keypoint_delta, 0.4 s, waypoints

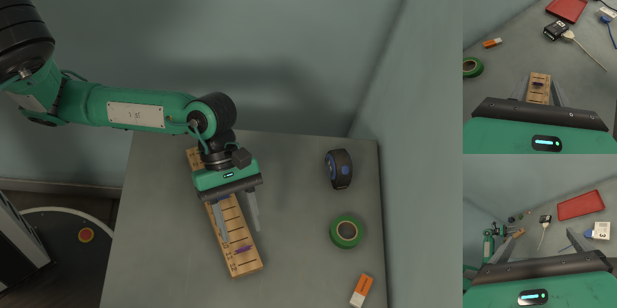R -256 588 -114, 81 51 30, 10 38 -92, 110. L 37 885 338, 26 64 -72, -94 0 -34, 49. Camera 971, 2 87 48, 100 -2 0

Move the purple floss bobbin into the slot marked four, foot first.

R500500500 L507538482504501501495501498
